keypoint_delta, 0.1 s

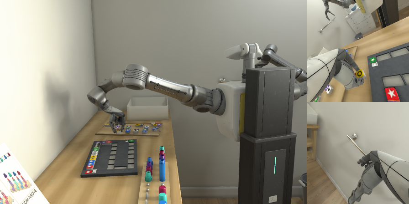R 733 288 2095, 0 100 0, -30 0 95, 104, tips 9 -10 133, 25 112 135, 7 113 135, -11 113 131. L -207 483 1578, 0 100 1, -91 1 -43, 10, tips 15 -31 134, 16 -68 135, 7 -48 68, -11 -46 60. Base. Camera 1349, 0 20 98, 100 2 0

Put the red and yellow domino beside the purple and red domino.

R500500500 L493506442507500505491500488t500484495i502514496m500500500r500501501 B500500500
